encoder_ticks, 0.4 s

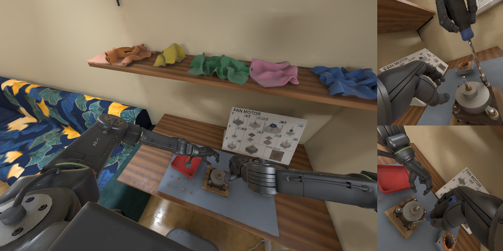R joints 82 41 -107 134 32 -75 90, 408 -70 250, -1 0 -100, 97 25 -1, 22, tips 12 21 105, 20 55 106, 5 56 105, -8 36 47, -18 35 43. L joints 69 37 -114 90 43 12 42, 479 13 151, -1 -51 -86, -53 73 -43, 26, tips 12 -20 104, 20 -59 106, 5 -58 105, -8 -34 55, -18 -33 50. Torso joints 841. Base. Camera 131 27 753, 66 23 -71, 33 -94 0
2979,2519,831,3570,2415,1196,3068,22,12,21,105,20,55,106,5,56,105,-8,36,47,-18,35,43,2834,2471,746,3077,2533,2179,2520,26,12,-20,104,20,-59,106,5,-58,105,-8,-34,55,-18,-33,50,841,0,0,2048

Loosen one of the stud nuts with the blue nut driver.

2977,2514,825,3566,2410,1194,3072,7,14,33,102,19,48,104,6,51,104,-9,35,47,-18,35,43,2833,2470,746,3076,2532,2180,2520,26,12,-20,104,20,-59,105,5,-59,105,-8,-34,56,-18,-33,49,841,0,0,2048
